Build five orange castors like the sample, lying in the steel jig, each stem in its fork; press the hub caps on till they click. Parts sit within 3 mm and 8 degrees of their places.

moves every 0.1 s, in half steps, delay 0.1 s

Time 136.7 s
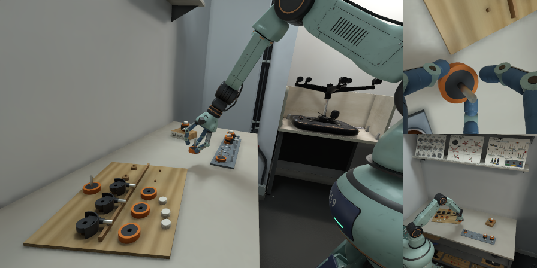C517 R501569445453588494446476581044t500466646i518511643m471518647e566446407

R570500583500502500500
R570500583
R568502582500502500500
R568506582
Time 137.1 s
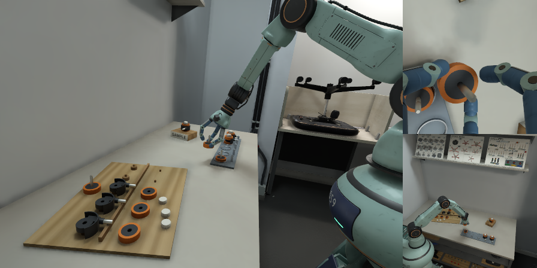C517 R516569464453588494446477581044t500465646i518511643m471518647e575450417

R567512581501502498500
R560524572
R551534561500502500500
R532536540
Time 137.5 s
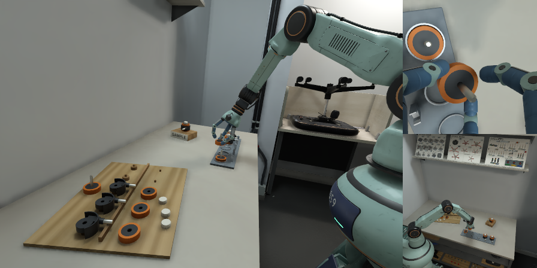C517 R530573480454588495447477582044t500465646i518511643m471518647e582458427

R515530517
R504518505
hold
hold
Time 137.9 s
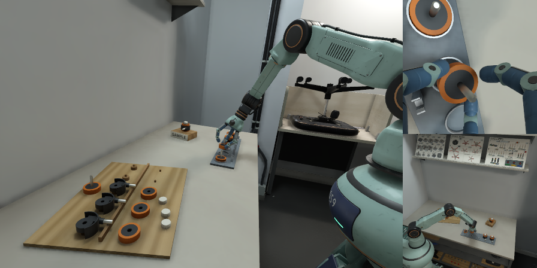C517 R534578484453588495448477582044t500465646i518511643m471518647e583462429

hold
R501510498
R504522498
R506530499
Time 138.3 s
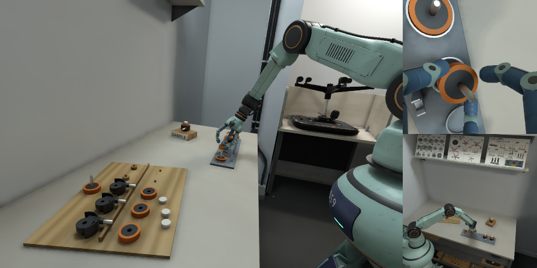C517 R534580484453588495448477582044t500465646i518511643m471518647e583463430

R504532500
R502526501
R500520500
R500510500
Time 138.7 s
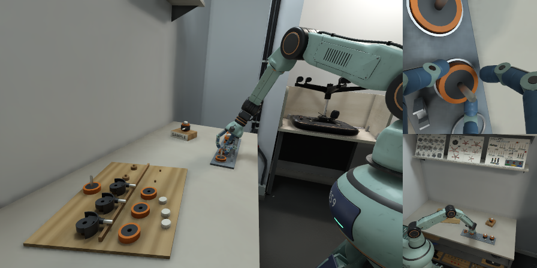C517 R534586484453588495448477582044t500465646i518511643m471518647e583467431

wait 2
R500500500t500507498m507492497
Rt500502499m502496499
Rt500499500i501501500m499500500
R500498500t500497500i503502500m497501500
R500494500t500495500i505503500m496502500
R500486500t500491500i514508503m492503500
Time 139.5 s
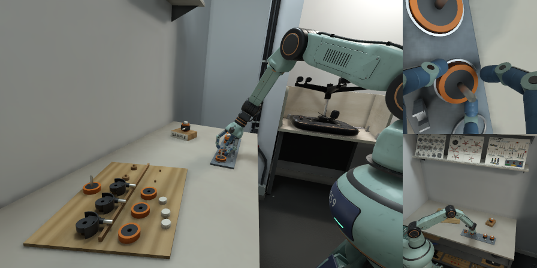C517 R534586484453588495448477582049t500463646i520512643m470520647e583467431

R500474500t500495500i514508503
R500464500t500498500i512507503m496501500
R500464500
R497466498i504502501
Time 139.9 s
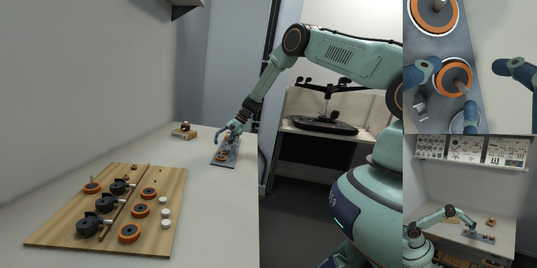C517 R534580484453588495448477582068t500457646i534520646m463522647e583462429

R476466478
R450466456
R430478438499498502500
R421490430
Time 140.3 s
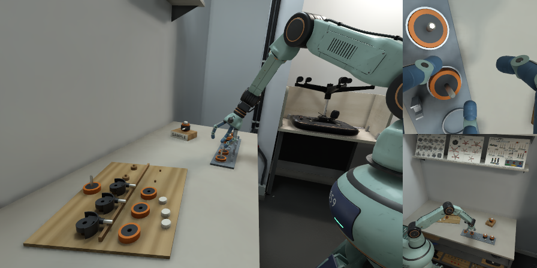C517 R529573479453588495448477582070t500457646i536521647m463522647e581456425

R418498428
R417500425499498502500
R419500426501498503500
R417502425501498503500
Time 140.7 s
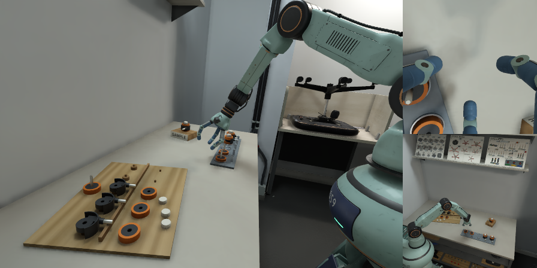C517 R509572461452588494447476581070t500457646i537521647m463522647e568452415

R416502427
R418502428499498502500
R418502428
R417502425501498503500
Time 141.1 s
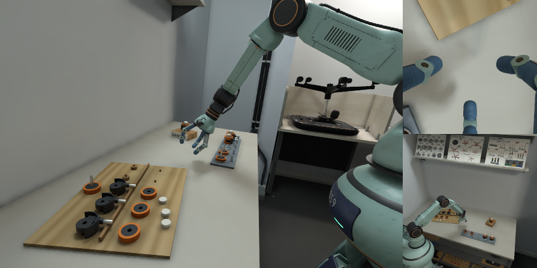C517 R490573445451587494446476581070t500457646i537521647m463522647e558453405

R419500426501498503500
R418500428499498502500
R416502427499498502500
R416502427501498503500
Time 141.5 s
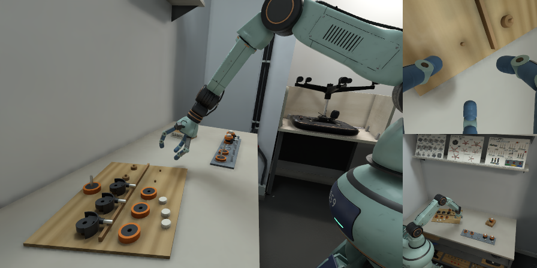C517 R472573429451587493445475580070t500457646i537521647m463522647e549456396

R418500428501498503500
R418502428
R418502428501498503500
R418502428500498504500
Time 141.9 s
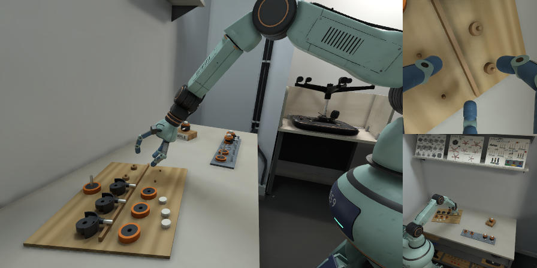C517 R454573412450586493445475579070t500457646i537521647m463522647e541462387

R415500426
R417500425499498502500
R423502431
R429502437501498503500
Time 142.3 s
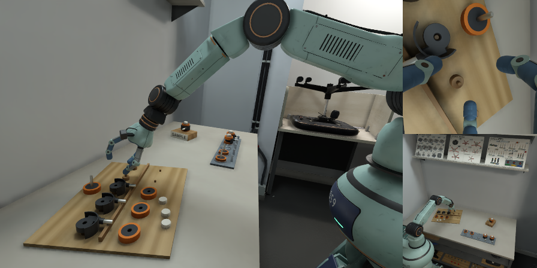C517 R435573396449586491444474579070t500457646i537521647m463522647e534471378

R447500454
R466500471
R485500486
hold
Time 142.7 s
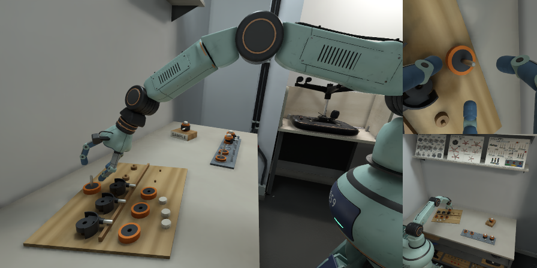C517 R425574387449585491443474578070t500457646i537521647m463522647e531478373

R500498500499500502500
hold
hold
R493506500
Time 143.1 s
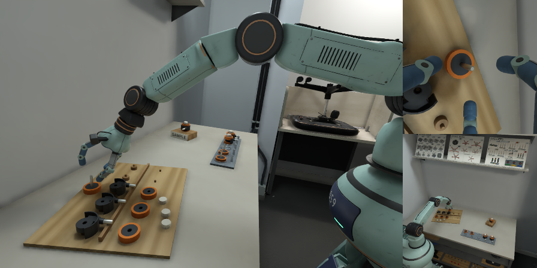C517 R425574387448585491444474578070t500457646i537521647m463522647e531478373

R485514497
R474526495
R467536493
R473540494
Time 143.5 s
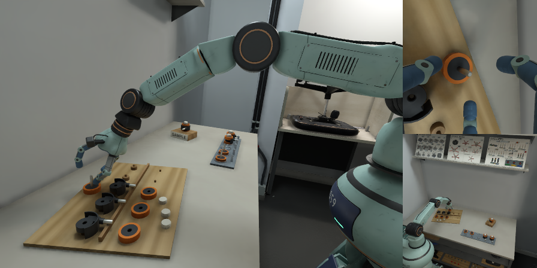C517 R422577386448585491444474578070t500457646i537521647m463522647e530484373

R483536496
R493528500
R497522501
hold
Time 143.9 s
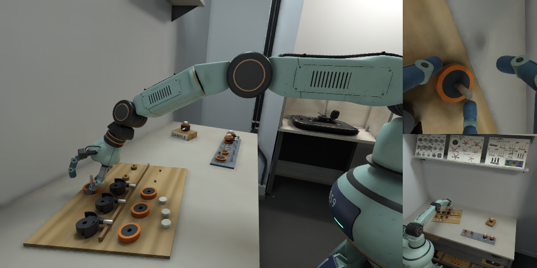C517 R418585386448585491444474578070t500457646i537521647m463522647e528499372

R500504500
hold
hold
Rt500505500i495497500m505497500
Rt500511500i490494500m510494500
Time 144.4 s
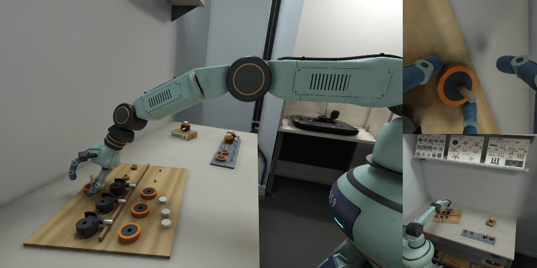C517 R418586385448585491444474578069t500457646i537521647m463522647e528499372

R500500500500498500500t500508500i494497500m506496500
Rt500503500i495497499m505497499
Rt500504499i494496498m508495497
Rt500507498i491495497m510493496
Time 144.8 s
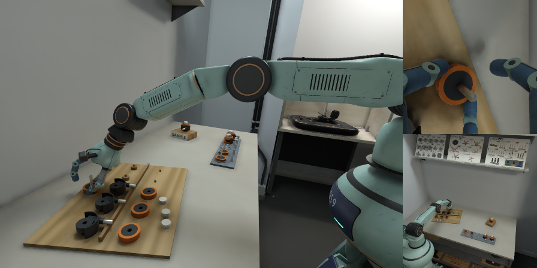C517 R418586385448585491443474578054t500464646i529517646m470519647e528499372

R500498500
R500486500t500511497i493496498m509491497
R504472505m508490498
R520456520t500510498
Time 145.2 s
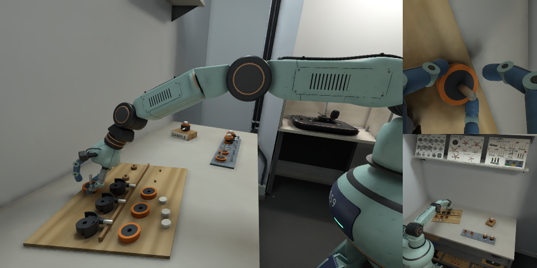C517 R418584386448585491443474578045t500465646i520511643m473519646e528496373

R539450539500502500500m508488497
R557456556500504500500
R571472567500506500500
R575486572499508497500
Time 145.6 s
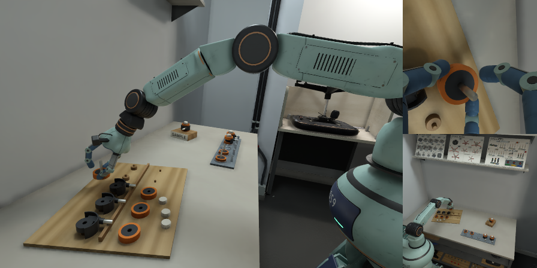C517 R427575395447584492445473579043t500466646i518510643m472519646e533476379

R575494575499510497500
R575498575501510498500
R576500573500508500500
R576500573498508499500m508487496
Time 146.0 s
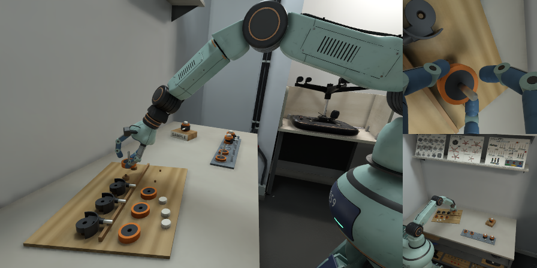C517 R444573412447585496451473583043t500466646i518510643m472519646e540465387

R575500575499510497500
R575500575501510498500
R576502573500508500500
R576500573500508500500
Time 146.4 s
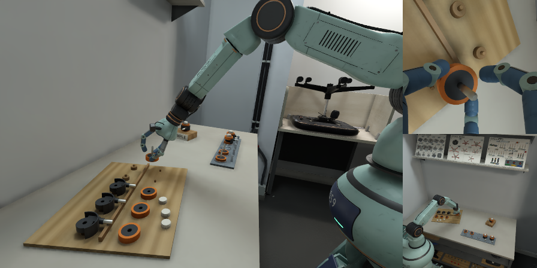C517 R459573426447585499456473586044t500465646i518510643m472519646e545460394

R576500573501510498500
R576500573501510498500m507487496
R575500572498508499500
R575500575498508499500
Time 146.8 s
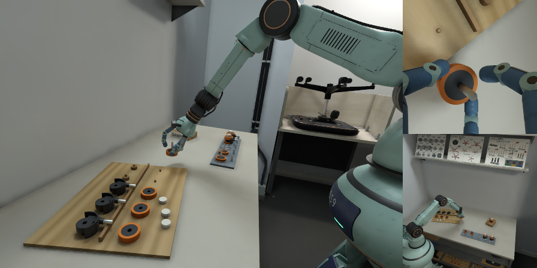C517 R478573445447585503462473589044t500465647i518510643m471518646e555456405

R574500574501508498500
R575500575501510498500
R575500572500510500500
R576502573500510500500
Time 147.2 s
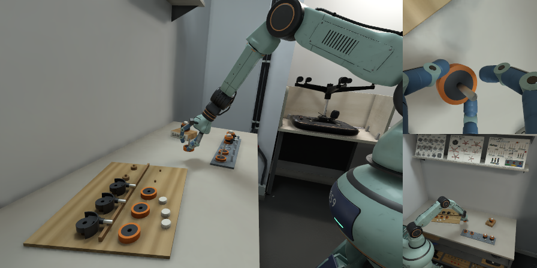C517 R494573462447585506468474591044t500465647i518510643m471518646e564455413

R574502574500510500500
R574500574500508500500
R574500574501508498500
R574500574501510498500
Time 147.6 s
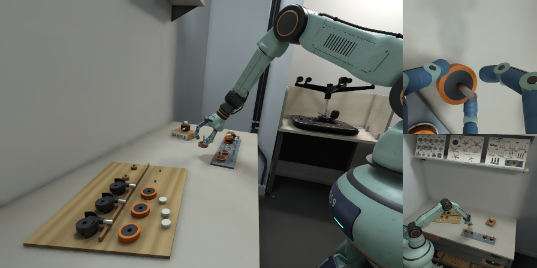C517 R511573478448585510474474593044t500465647i518510643m471518646e573457421

R575500575500510500500
R575502575500510500500
R573504571500508500500
R570508569500506500500
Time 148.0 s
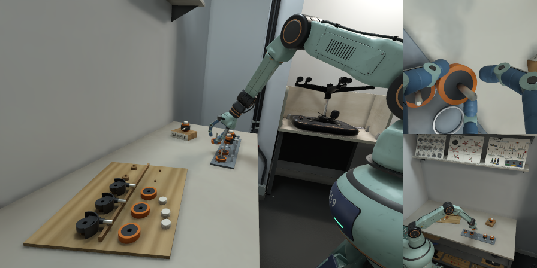C517 R528574495449585513481474595044t500465647i518510643m471518646e583461429

R561512561501506498500
R542516542
R524516522
R509512508
